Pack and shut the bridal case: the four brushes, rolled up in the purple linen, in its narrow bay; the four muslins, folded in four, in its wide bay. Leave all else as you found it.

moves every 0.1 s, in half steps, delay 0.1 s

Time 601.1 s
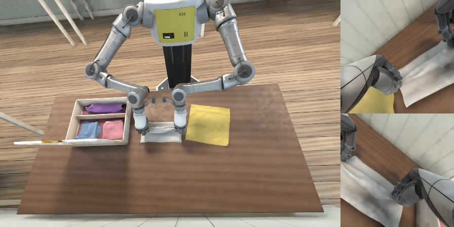C564 R442743342500600502502502400000t518549632i525558635m507560635r489554631e370696419 L491744343500600501498499600000t518452632i525438635m506439634r489443631e576685394

R500520484t501514494 L502518484t501488495
R500522484t501514494 L502518484t501488495
R502520486t501514494 L500516486t501488495
R502518488t501514494 L500514488t501488495
R501514492t501514494 L501512492t501488495e496498497
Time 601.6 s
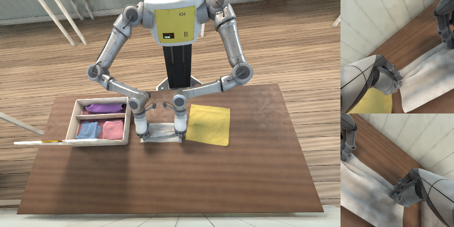C564 R443749337500600502502502400000t518549632i525558635m507560635r489554631e373699418 L491749339500600502498498600000t518452632i525438635m506439634r489443631e575687394

R501508496t501514494 L503508494t501488495
R500504498t501514494 Lt501488495
Rt501514494 L500502500t501488495
R502502500t501514494 Lt501488495
Rt501514494 Lt501488495
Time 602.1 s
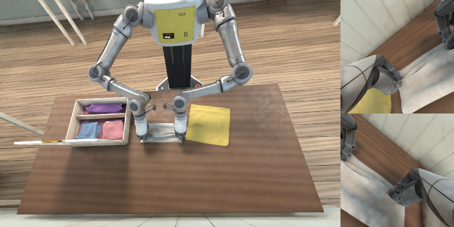C564 R443750336500600502502502400000t518549632i525558635m507560635r489554631e373699418 L491750338500600501498499600000t518452632i525438635m506439634r489443631e574687394

Rt501514494 Lt501488495
Rt501514494 L502500502t501488495
R500500502t501514494 Lt501488495
Rt501514494 Lt501488495
Rt501514494 Lt501488495
Rt501514494 Lt501488495
Rt501514494 Lt501488495
Rt501514494 Lt501488495
Rt501514494 Lt501488495
Rt501514494 Lt501488495
Rt501514494 Lt501488495
Rt501514494 Lt501488495
Rt501514494 Lt501488495
Rt501514494 Lt501488495
Rt501514494 Lt501488495
Rt501514494 Lt501488495
Rt501514494 Lt500489496m500504499
R500500500t500508497i498493497m500495498r500502500 L500502498t500492497i499510497m500503499
R501502496t499498500i499499499m500499499r500505500 L501502496t500493498i499509497
R501502494t498489502i500506500m500504500r500508500 L501502496t499498499i499506498m500501499r500498500
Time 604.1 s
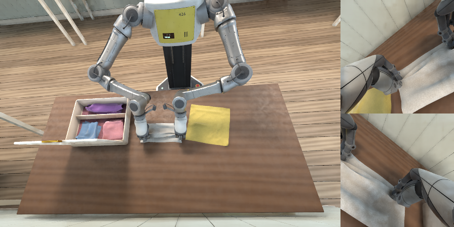C564 R443750335500600502502502400000t518548632i525558635m507560635r489556631e374699417 L491750337500600501498499600000t518453632i525438635m507439635r489443631e574687394

R503502496t498491502i500503500m500501500r500506500 L501502496t499505501i499501499m500499500r500495500
R501502496t498489502i500506500m500505500r500507500e501492494 L501502496t498512502i500495500m500494501r500491500
R501502496t499495501i500502500m500502500r500503500 L501500496t498509502i500497500m500497501r500494500
R501502496t499495500i500505500m500505500r500505500 L501502494t498509502i500494501m500495501r500494500
R503502496t500499500i500502500m500502500r500502500 L501502494t499503501i500498500m500499500r500498500
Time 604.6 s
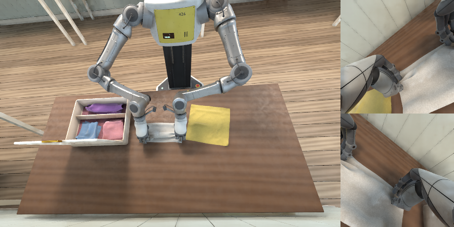C564 R443750334500600502502502400012t516536634i525564635m507565635r489565631e374698416 L492750335500600501498499600013t516464634i525435635m507435636r489435631e573687393

R501502494t499496500i500505500m500504500r500505500 L501502496t499505500i500495500m500495500r500495500
R501498496t499494500i500507500m500506500r500506500 L500500498t499506500i500495500m500494500r500494500
R500490500r500506500 L502490500i500495500
R500482502t500499500i500501501m500501501r500501500 L502480502t500500499i501500500m499500500r499500500
R501474504t500499500i500501500m500501500r500501500 L501474506t500501500i500499500m500499500r500499500
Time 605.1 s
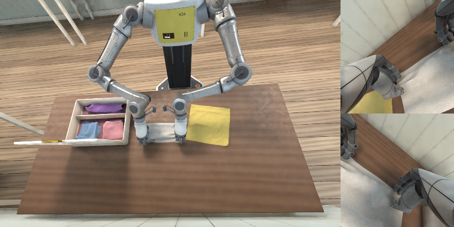C564 R443749332500600502502502400026t515530634i525572635m507571635r489572631e374697416 L492748335500600501498499600026t515470634i525429635m506428636r489428631e574686393

R501470508t500501500i500499500m500499500r500499500 L501472508t500499500i500501500m500501500r500501500
R500472516 L500474516
R501478524498500500500t500501500i500498500m500499500r500498500 L499478522t500498500i500502500m500502500r500502500
R499484524t500504499i500499500 L501482522498500500500t500495499i500502499m500502499
R499488520498500500500t501509498i500497499m500498499 L499488518t500499500i500501500m500501500
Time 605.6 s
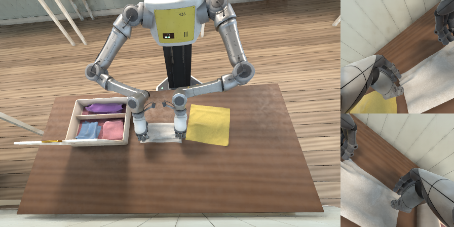C564 R443742336500600500502500400023t515531634i525570635m507570635r489571631e372695416 L492742338500600501498499600023t515469634i525430635m506430636r489429631e575683393

Rt500501500i500499500m500499500 L501494510
Rt500497500 Le502492498
Rt499495501i500501501
R502500502 L502502502
hold
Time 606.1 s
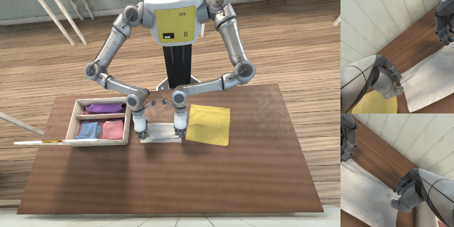C564 R443741338500600500502500400022t515532634i525570636m507569635r489570631e371695417 L492741340500600500498500600022t515468634i525431635m506430636r489430631e576682393

Rm500501500
L502500502
R502500502500496500500 L506498503
R504498503500490500500t500499500i500501500m500501500r500501500 L514496502t500502500i500499500m500499500r500499500
R508498503500486500500t500499500i500500499m499500500 L522492503500502502500t500501500i500499500m500500499
R510498503500480500500t500498500i500502500m500502500r500503500 L528490504500504502500t500503500i500497500m500497500r500497500
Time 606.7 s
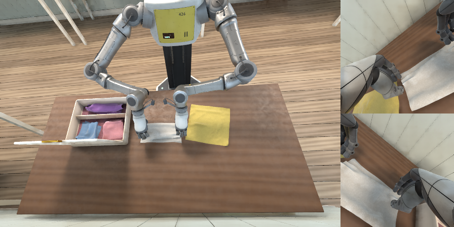C564 R443741338500600500509500400023t515531634i525570635m507571635r489571631e370694417 L494740340500600500499500600023t515469634i525430635m506430635r489429631e579682393

R511496506498474500500t500499500i500501500m500501500r500501500 L536488505500504500500t500500499i500499500m500499500r500499500
R513496506498472498500t500497500i500504500m500503500r500503500 L542486506500504500500t500503500i500497500m500496500r500497500
R513496506500472498500t500499500i500501500m500500499r499500500 L544484506t500501500i499500500m500499500r500499500e543482512
R513496506500470500500t500497500i500503500m500503500r500503500 L544484506500504500500t499504500i500497500m500497500r500496500e541478512
R514496504498470500500t500499500i500500501m500501500r500501500 L544486504t500501500i500499500m500500501r500499500e540482514
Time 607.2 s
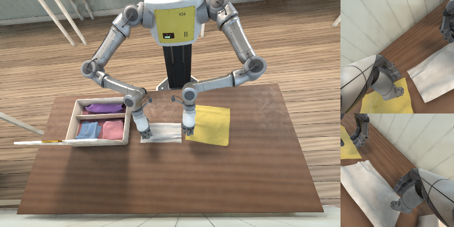C564 R447739339500600500535499406028t515528634i525573635m506573635r488573631e367690418 L505735341499600500502500600029t515472634i524427635m506427635r489426631e590678396

R514494504498470498500t499497500i500504500m500504500r501504500 L544488506500504500500t499504500i500496500m500497500r500497500e540484516
R511496506500470498500t500499500i500500499m500500501r501500500 L544490506500504500500t500501500i500499500m500499500r500501500
R513498506500472500500t499497500i500503499m500503500r500503500 L546492506500504500500t499503500i500497500m500496500r500497500
R516498504500472500500t500499500i500501500m500500501r499500500 L543494508t500500501i501500500m500499500r500499500
R514498504500470500500t499497500i500504501m500504500r499504500 L545496508500502500500t499503500i500497500m500497500r500496500
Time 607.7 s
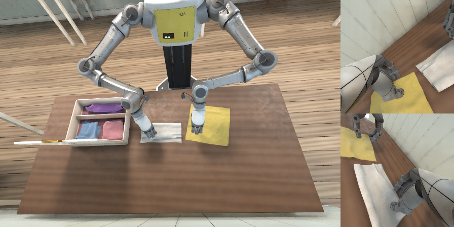C564 R451738340501600499560499420035t514525634i525576635m506576635r489577631e366684416 L517733342499600500506500600036t514475634i525424635m507423636r489423631e602674402

R513500506500470500500t500499500i500501501m500501500r500501500 L545500508500504500500t500499500i500501500m500501500r500500501
R513500506500470500500t499497500i500503500m500504499r500504500e502472486 L545502508t500503500i500497500m500497500r500497500
R515500506500470498500t500499500i500500499m500501500r501500500e504472484 L545502510500502500500t500499500i500501500m500501500r500501500
R515502506500472498500t500497500i500503500m500503500r500503500 L545502508500504500500t499503500i500496500m500497500r500497499
R515502506500472500500t500499500i500501500m500501500r500501500 L545502508t500499500i500501500m500501500r500501500
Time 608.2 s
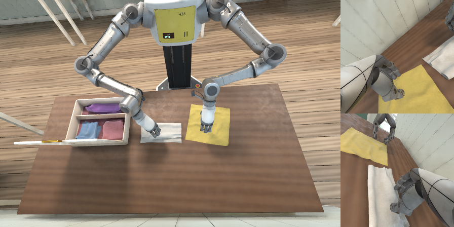C564 R455738341501600499580498440040t514523634i525579635m506579635r489579631e367678412 L530733344499600499509501600038t514476634i525422635m507422636r489421631e612672409

R517504506500470500500t499497500i500504500m500503500r500503500 L545502510502504500500t500503500i500497500m500497500r500497500
R517502506500470500500t500499500i500501500m500501500r500501500 L545504510t500499500i500501500m500501500r500501500e533482527
R515504506500470500500t499497500i500503500m500503500r500503500 L545502508500502500500t499503500i500497500m500497500r500497500e531482526
R515506506502470500500t500499500i500501500m500501500r500501500 L545502508500504500500t500499500i500501500m500501500r500501500e530486528
R516506504502470500500t499496500i500503500m500503500r500503500 L543502508500504500500t500503500i500497500m500497500r500497500e528486528
